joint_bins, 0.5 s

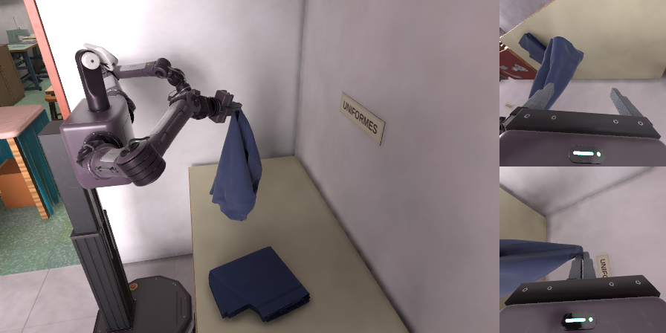R joints 120 53 -94 121 -35 -15 47, 553 -8 594, 73 62 -27, 36 -2 93, 3. L joints 51 116 -34 130 -49 35 110, 413 310 451, 46 -47 -75, 49 84 -23, 110. Torso joints 835. Base. Camera 385 -1174 1033, 15 84 -52, 98 -19 -1

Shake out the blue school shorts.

126 139 122 125 146 150 48 2 140 123 95 133 167 119 117 246 128 128 128 128
